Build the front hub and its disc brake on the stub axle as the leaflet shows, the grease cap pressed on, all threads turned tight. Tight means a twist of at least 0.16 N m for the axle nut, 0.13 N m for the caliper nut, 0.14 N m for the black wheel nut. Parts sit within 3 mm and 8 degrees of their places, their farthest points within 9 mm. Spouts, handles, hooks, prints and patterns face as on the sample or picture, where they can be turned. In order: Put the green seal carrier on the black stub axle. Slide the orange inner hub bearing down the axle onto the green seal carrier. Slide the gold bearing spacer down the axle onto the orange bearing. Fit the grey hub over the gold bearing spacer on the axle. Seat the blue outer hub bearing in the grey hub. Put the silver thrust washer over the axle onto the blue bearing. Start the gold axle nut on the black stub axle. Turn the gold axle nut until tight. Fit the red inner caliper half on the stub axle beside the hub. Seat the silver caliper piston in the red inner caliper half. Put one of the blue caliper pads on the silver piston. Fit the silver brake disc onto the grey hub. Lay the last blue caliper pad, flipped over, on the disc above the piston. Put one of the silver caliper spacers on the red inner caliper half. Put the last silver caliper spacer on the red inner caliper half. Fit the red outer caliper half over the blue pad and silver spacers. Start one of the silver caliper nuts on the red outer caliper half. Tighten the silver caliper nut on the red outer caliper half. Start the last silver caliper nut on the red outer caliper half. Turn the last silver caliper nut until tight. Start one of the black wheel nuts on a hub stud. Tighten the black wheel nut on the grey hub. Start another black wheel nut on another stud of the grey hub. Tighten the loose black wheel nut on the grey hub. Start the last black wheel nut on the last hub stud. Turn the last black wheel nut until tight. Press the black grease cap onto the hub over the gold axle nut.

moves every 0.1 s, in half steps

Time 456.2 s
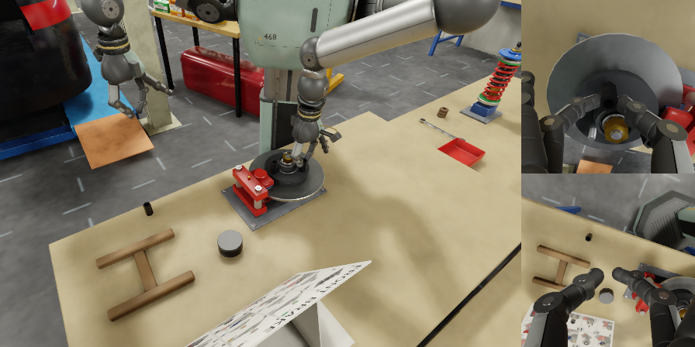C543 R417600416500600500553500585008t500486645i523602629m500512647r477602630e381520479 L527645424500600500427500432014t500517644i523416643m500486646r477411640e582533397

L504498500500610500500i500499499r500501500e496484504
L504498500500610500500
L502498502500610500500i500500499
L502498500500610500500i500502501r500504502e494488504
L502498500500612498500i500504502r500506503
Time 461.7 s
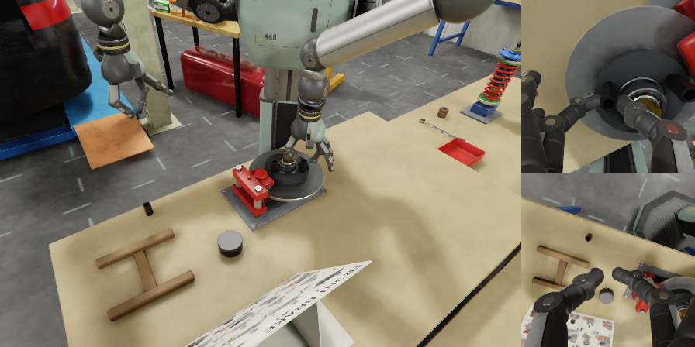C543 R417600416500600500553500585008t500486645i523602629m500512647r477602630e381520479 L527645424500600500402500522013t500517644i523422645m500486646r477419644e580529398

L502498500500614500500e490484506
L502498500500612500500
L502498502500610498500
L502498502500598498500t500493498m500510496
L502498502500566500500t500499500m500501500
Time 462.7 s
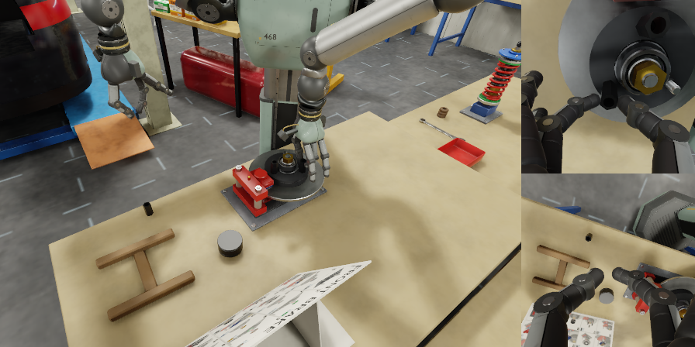C543 R417600415501600500553500585008t500486645i523602629m500512647r477602630e381520479 L527644423500600500443500582019t500520645i523423645m500483646r477421644e578525399

L504484502498390502500m500495500e512498502
L504486502498390500500m500497500
L502492502500390500500t500501500i500490495m500498500r500489494
L500498502500388502500i500484491r500486492
L502500502498388502500m500499500r500487492e508514496
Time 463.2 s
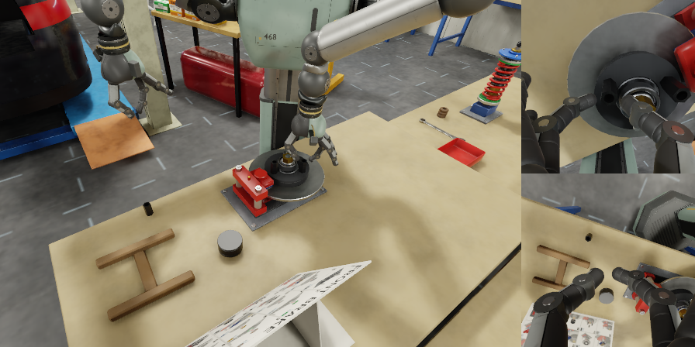C543 R417600416501600500553500585008t500486645i523602629m500512647r477602630e381520479 L527642424500600500400500492027t500524645i523410639m500479647r477409638e581527398

L502498504498388502500i500488492m500499500r500488491
L500498502498390500500i500491494r500491493e502508496
L500500502500388500500i500492494
L500500502500388502500r500496497
L502498502498388502500e506510498
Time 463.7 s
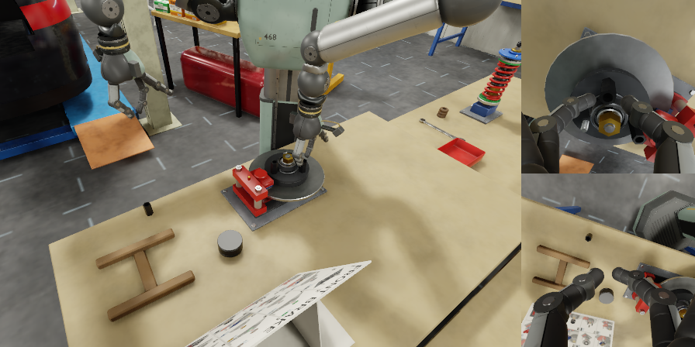C543 R417600416501600500553500585008t500486645i523602629m500512647r477602630e381520479 L526642424500600500457500410027t500524645i523398630m500478647r477398629e583531397

L504498502498388500500
L502500502498388500500
L500500502500388502500e506512498
L500502502500388502500
L502506502498388502500
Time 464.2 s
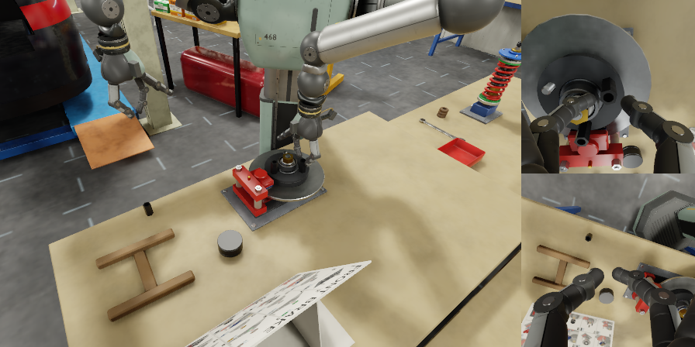C543 R417600416500600500553500585008t500486645i523602629m500512647r477602630e381520479 L526642424500600500556500417027t500524645i523397629m500478647r477397629e584533397

L502512502498388502500e502520496
L502514502500388502500e502520496
L502510502500402500500t500497500m500503500
L502506500500434500500t500496500m500504500
L502502502498464500500t500496500m500504500
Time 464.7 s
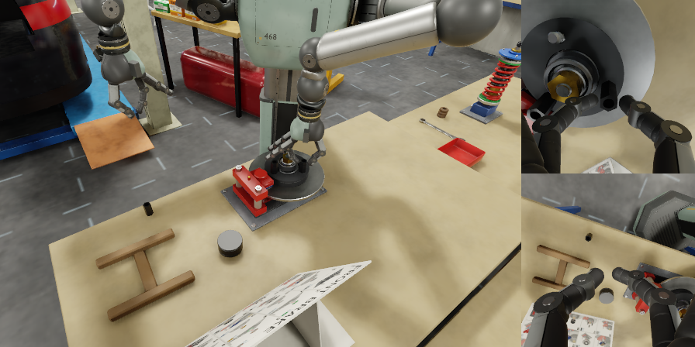C543 R417600415500600500553500585008t500486645i523602629m500512647r477602630e381520479 L526645423500600500599500485022t500521645i523397629m500482646r477397629e584538396

L502498502498486500500t500496500m500504500
Lt500496500m500504500
Lt500496500
Lt500497499m500505498r500501501
L502500502500522500500t500491496i500503502m500515493r500503503
L502500502502564500500t500483493i500506505m500526487r500506505
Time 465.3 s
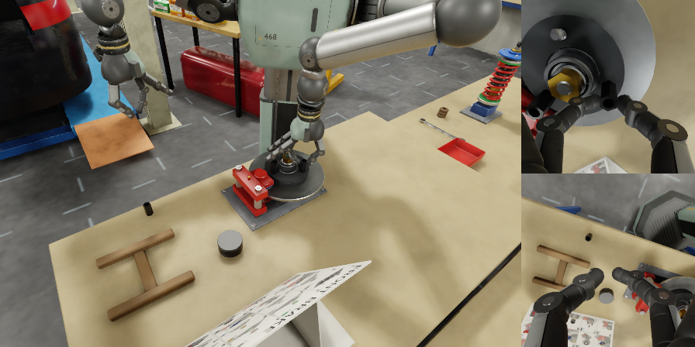C543 R417600415500600500553500585008t500486645i523602629m500512647r477602630e381520479 L526645424500600500598500483015t500518645i523398630m500485646r477398630e584539395

L504500502502596500500t500479490i500506505m500531483r500508506e498488504
L504498502500608500500i500506505r500506505
L504498502500610500500t500479490i500506505m500532483r500506505
L504498502500610498500i500507505r500507505e494488502
L504498502500610498500i500506504r500505504
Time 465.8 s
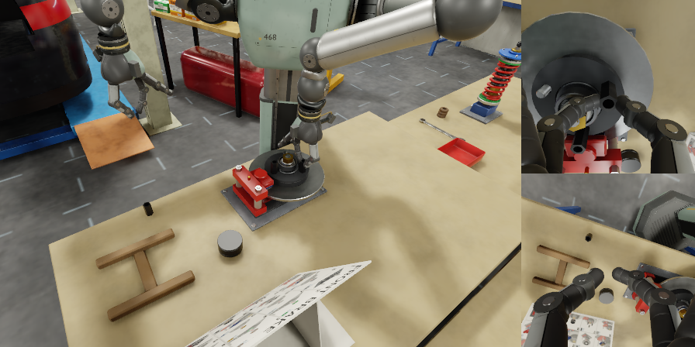C543 R417600416500600500553500585008t500486645i523602629m500512647r477602630e382520479 L527645424500600500541500409013t500516644i523408638m500486646r477408638e583536396

L504498502500610498500e494486502
L504498502500610500500i500504502r500503502
L504498500502610500500i500504502r500502501e496486504
L504498500502610498500i500505503
L504498500500610498500i500505503r500501501
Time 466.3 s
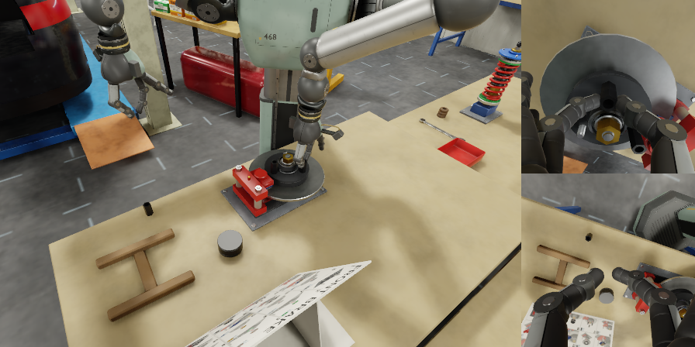C543 R417600415500600500553500585008t500486645i523602629m500512647r477602630e382520479 L527645424500600501443500418012t500516644i523415642m500486646r477413641e581532397

L504498500500610500500r500503502e494486504
L504498500500610500500
L504498502500600500500i500501500r500500499
L506498504500574500500
L506498506500554500500i500501500r500501500e496490504
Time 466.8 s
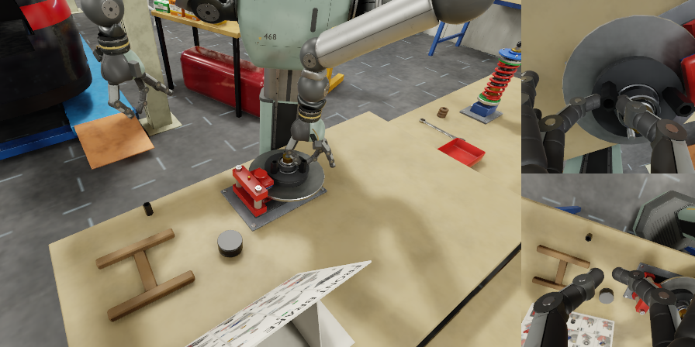C543 R417600415500600500553500585008t500486645i523602629m500512647r477602630e382520479 L527645424500600500400500494012t500517644i523419644m500486646r477415642e580529397

L506498506500548500500i500502501r500505503
L506498506500546500500
L506498506500546500500
L506498506500546498500
L506498506502546498500
